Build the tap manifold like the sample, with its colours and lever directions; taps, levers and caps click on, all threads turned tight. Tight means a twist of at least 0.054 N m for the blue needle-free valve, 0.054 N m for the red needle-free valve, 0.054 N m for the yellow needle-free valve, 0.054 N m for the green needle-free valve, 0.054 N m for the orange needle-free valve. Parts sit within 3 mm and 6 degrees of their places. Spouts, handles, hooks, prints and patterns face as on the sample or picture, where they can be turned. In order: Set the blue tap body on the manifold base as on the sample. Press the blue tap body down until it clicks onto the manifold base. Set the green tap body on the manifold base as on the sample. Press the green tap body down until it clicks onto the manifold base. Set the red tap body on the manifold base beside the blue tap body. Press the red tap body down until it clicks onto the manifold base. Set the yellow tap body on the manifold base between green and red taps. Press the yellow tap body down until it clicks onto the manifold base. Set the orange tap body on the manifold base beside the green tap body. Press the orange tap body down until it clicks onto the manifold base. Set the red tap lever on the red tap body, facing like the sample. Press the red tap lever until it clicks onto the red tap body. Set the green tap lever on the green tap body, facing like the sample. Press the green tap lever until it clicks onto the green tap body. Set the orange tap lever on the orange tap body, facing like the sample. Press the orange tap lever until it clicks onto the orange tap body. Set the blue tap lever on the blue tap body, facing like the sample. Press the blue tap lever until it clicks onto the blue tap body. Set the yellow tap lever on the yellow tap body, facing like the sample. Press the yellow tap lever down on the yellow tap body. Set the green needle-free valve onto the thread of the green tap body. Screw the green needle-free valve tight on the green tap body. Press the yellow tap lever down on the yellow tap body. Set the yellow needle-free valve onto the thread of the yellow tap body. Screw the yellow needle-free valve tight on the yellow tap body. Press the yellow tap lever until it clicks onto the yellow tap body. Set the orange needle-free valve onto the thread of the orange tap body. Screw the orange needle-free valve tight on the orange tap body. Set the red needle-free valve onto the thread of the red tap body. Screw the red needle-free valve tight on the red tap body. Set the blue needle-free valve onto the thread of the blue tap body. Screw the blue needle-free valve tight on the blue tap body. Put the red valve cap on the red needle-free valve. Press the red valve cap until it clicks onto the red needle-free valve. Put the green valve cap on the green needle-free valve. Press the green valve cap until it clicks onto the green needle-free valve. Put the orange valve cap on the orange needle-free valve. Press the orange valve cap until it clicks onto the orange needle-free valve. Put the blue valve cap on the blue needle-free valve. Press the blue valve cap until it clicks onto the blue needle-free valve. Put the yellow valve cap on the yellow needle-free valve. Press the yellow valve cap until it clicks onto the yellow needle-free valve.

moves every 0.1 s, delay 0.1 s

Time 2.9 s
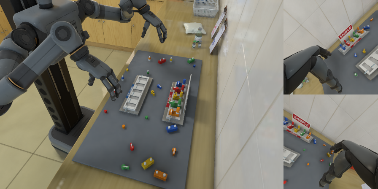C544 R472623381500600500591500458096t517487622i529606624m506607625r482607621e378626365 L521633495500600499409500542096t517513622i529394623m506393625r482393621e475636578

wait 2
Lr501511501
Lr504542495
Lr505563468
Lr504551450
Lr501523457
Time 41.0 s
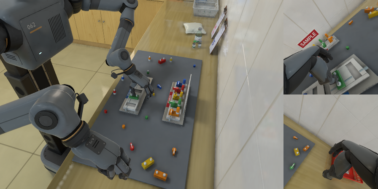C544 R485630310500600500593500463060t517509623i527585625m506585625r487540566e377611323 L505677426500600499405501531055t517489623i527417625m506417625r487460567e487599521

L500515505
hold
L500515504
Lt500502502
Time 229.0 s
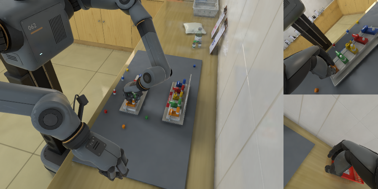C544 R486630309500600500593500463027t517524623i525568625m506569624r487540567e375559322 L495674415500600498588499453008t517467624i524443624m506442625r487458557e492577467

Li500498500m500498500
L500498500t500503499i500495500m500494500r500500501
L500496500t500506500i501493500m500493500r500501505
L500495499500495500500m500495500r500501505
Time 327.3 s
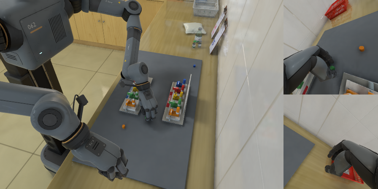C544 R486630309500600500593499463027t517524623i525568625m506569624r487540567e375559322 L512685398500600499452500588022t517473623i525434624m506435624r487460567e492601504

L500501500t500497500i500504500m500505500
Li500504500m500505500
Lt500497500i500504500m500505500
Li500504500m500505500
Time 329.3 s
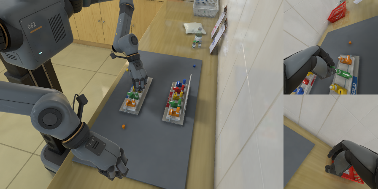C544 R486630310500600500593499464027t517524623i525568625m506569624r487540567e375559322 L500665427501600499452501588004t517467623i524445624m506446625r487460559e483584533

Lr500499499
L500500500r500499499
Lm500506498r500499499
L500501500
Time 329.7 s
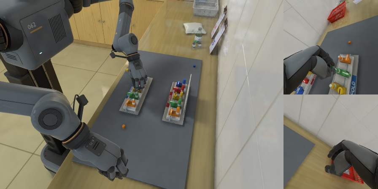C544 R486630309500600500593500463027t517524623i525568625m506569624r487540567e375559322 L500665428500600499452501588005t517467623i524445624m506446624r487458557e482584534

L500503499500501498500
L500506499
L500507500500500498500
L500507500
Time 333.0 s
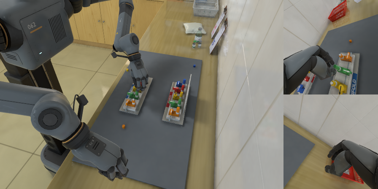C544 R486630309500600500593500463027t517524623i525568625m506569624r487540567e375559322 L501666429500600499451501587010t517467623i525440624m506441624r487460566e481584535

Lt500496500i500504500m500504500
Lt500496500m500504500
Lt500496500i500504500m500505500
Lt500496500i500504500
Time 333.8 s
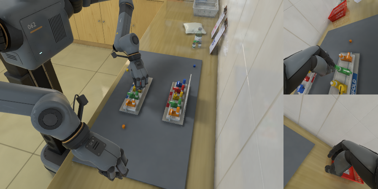C544 R486630309500600500593500463027t517524623i525568625m506569624r487540567e375559322 L501666429500600499451501587000t517460624i524446625m506449625r487460566e481584535

L501507502t501490497i500505499m500505498
L500508502t500498500i500501500m500501500r500500497
L501511504r500500497
L501513505t501497499i500501499
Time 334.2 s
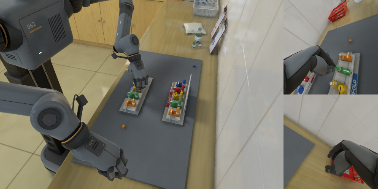C544 R486630309501600500593499463027t517524623i525568625m506569624r487540567e375558322 L502667429501600498452502587000t517459624i524448624m506450624r487460563e481584534

L501515506r500499498
L501515506
Lr500499500
R503500501
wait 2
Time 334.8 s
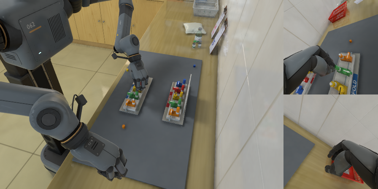C544 R486630309501600500593499463027t517524623i525568625m506569624r487540567e375558322 L502667429501600497452503588000t517459623i524449623m506450624r487459561e481584535

L500510505t500497499
L500505504
L499500504
R501500500 L498497503
L499499502
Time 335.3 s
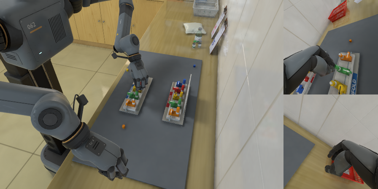C544 R486630309500600500593500463027t517524623i525568625m506569624r487540567e375559322 L501667430500600499451501587000t517459623i524447624m506450624r487459561e481584535

L499503500t500497499
R499500499 L500507501t501497499
L501510502
R500501500 L501512504
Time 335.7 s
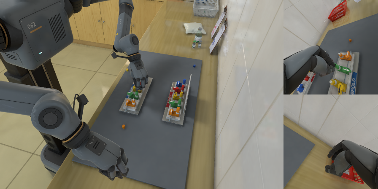C544 R486630310501600500593499464027t517524623i525568625m506569624r487540567e375558322 L501667430501600499451501587000t516459623i524448624m506450624r487459561e481584535

L500514505t500496499
L500515505t500496499i500499501
hold
Li500498501
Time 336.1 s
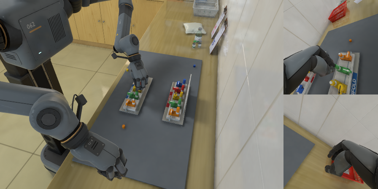C544 R486630309501600500593499463027t517524623i525568625m506569624r487540567e375558322 L502668430501600498452503588000t516460624i524450623m506450624r487459561e481584535

hold
L500514506t501496498
L500511505
R503500501 L499506503t500497498i500497501
L497500497t500502500i501494502m500496500r500501501
L494493488t500510501i501487502m500488501r500501504
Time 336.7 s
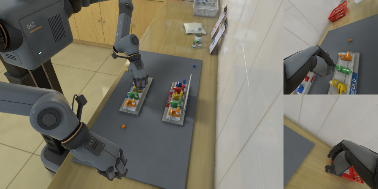C544 R486630309501600500593499463027t517524623i525568625m506569624r487540567e375559322 L501667430501600498451502587000t516460623i524448623m506450624r487459561e481584535

L488493472t500516501i502483502m500483501r500501505e514505479
R498500498 L484497459i501487500m500486500r500500504e519513469
L481505454e520520460
L481511453500501500500i500498500r500500501
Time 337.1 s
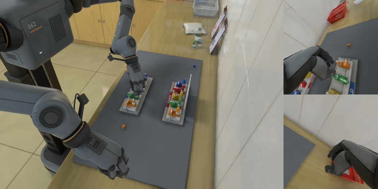C544 R486630310500600500593499464027t517524623i525568625m506569624r487540567e375559322 L497666420500600499451501587023t516473624i525433625m506435625r487460566e486587527

L481515454
L482518455t501500500i500501500
R500500501 L482520457e504526456
L484520461499501499500e501521460
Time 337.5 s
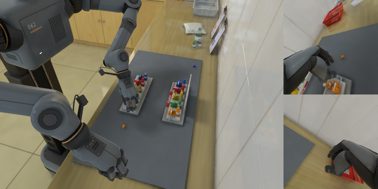C544 R486630309500600500593500463027t517524623i525568625m506569624r487540567e375559322 L489672399499600500452500588028t516476624i526431625m506432624r487460567e492598508

L489516472
L494509484
R501499501 L497504494
hold
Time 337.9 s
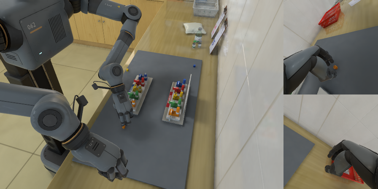C544 R486631309500600500593500463027t517524623i525568625m506569624r487540567e375559322 L484678387500600499453501588027t517476624i525431625m506432624r487460567e492605495

hold
L500500500
hold
R499500500
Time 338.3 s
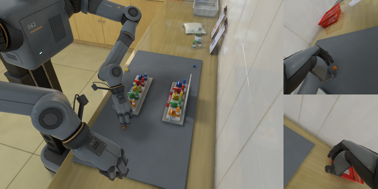C544 R486630309500600500593499463027t517524623i525568625m506569624r487540567e375559322 L483679386500600499452501588027t517476624i525431625m506432624r487460567e492606494

L500501499
L501503498
L502506497
L503509496
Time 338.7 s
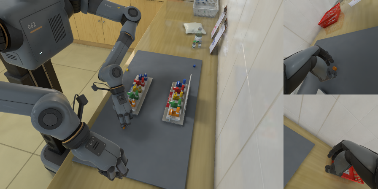C544 R486630309500600500593499463027t517524623i525568625m506569624r487540567e375559322 L484679386500600499452501588027t517476624i525431625m506432624r487460567e492606494

L502511497
L501512499
L500510500t500495500i499506500m500505500
L499506500
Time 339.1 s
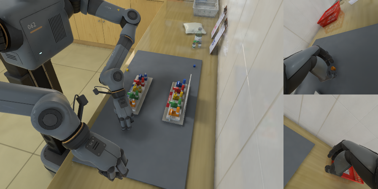C544 R486630309500600500593500463027t517524623i525568625m506569624r487540567e375559322 L485684385500600499452501588027t517476624i525431625m506432624r487460567e491609492

L500503500t500495500i499506500m500505500
Lt500496500i499507499m500505500
Lt500496500i499506500m500505500
Lt500496500i499506500m500505500
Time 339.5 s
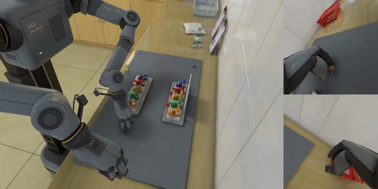C544 R486630309500600500593500463027t517524623i525568625m506569624r487540567e375559322 L485685384500600499452501588015t517470624i525439625m506438624r487460567e490610492

Lt500496500i500505500m500505500
Lt500495500i499506500m500505500
L500499501t500498499i500502499m500501499
L500496501t500494498i500503498m500501498r500500499
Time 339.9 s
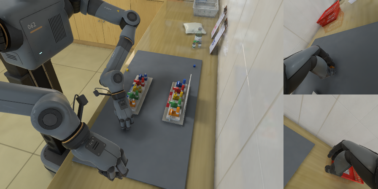C544 R486630309500600500593500463027t517524623i525568625m506569624r487540567e375559322 L484685384500600499452501588006t517467624i524445626m506443625r487460567e490610492

L501489503t501490497i500504498m500503498r500500497
L503481508t501489496m500504498
L507476517501499500500t501490497i500505498m500505498r500500497
R500500501 L511474528i499506498m500506498r500500497e505476527
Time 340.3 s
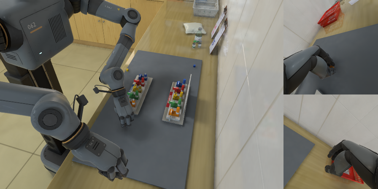C544 R486630309500600500593500463027t517524623i525568625m506569624r487540567e375559322 L485681386500600499452501588004t517465623i524445625m506442624r487460564e491607495

L513476535501500499500r500500497e503473534
L515478539r500500497e499473538
L515481540e495475539
L514484538r500499497e492477537
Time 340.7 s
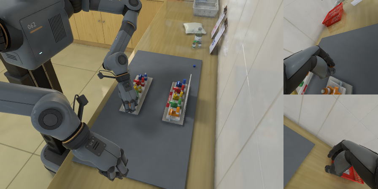C544 R486630309500600500593500463027t517524623i525568625m506569624r487540567e375559322 L491670400501600500452501588004t517465623i524446625m506443625r487460561e492597509

L511489530501500499500
L507494520
L504498510r500499499
R500500499 L502499503
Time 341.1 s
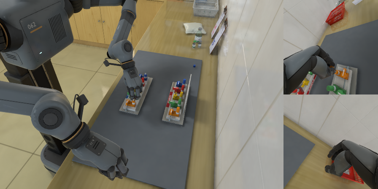C544 R486630310500600500593500464027t517524623i525568625m506569624r487540567e375559322 L495665414503600500452501588004t517465623i524446625m506443625r487459558e489589522

hold
L500500500
hold
L500501501
L499503501499500500500
